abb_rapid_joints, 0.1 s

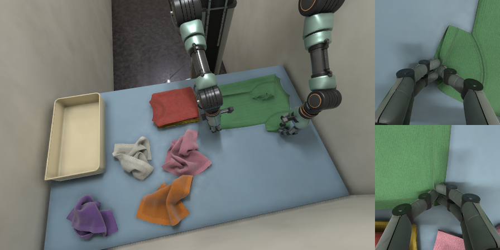R joints 11 -8 63 3 -71 -2, 470 -124 20, 5 19 -98, 100 4 6, 0, tips 0 -8 147, 12 5 148, -12 7 148. L joints 31 -3 34 3 -63 2, 543 177 19, 3 -10 -99, -100 -4 -2, 0, tips 0 7 146, 12 -4 148, -12 -5 147. Torso joints 881. Base. Camera 758 -306 760, -39 8 -92, 19 98 0
T_ROB_R: MoveAbsJ [11.4,-8.1,62.6,2.9,-71.1,-2.3], vmax, fine, tool0;
T_ROB_R: g_MoveTo 0.0;
T_ROB_R: Set_thumb [0.0,-7.9,146.9];
T_ROB_R: Set_index [11.5,5.2,148.0];
T_ROB_R: Set_middle [-11.5,6.7,148.1];
T_ROB_L: MoveAbsJ [31.5,-3.5,33.6,3.2,-63.4,2.4], vmax, fine, tool0;
T_ROB_L: g_MoveTo 0.0;
T_ROB_L: Set_thumb [0.0,7.5,146.4];
T_ROB_L: Set_index [11.5,-3.8,148.2];
T_ROB_L: Set_middle [-11.5,-5.5,146.6];
Set_torso [880.9];
Set_base [0.0,0.0,0.0];

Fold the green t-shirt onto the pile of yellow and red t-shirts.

T_ROB_R: MoveAbsJ [11.5,-8.0,61.8,3.1,-71.0,-2.2], vmax, fine, tool0;
T_ROB_R: Set_thumb [0.0,26.1,124.5];
T_ROB_R: Set_index [11.5,-19.7,132.6];
T_ROB_R: Set_middle [-11.5,-18.6,132.4];
T_ROB_L: MoveAbsJ [31.5,-3.5,33.0,3.3,-63.1,2.4], vmax, fine, tool0;
T_ROB_L: Set_thumb [0.0,-24.5,125.4];
T_ROB_L: Set_index [11.5,23.2,132.2];
T_ROB_L: Set_middle [-11.5,17.5,133.6];
Set_base [-0.1,0.0,0.0];
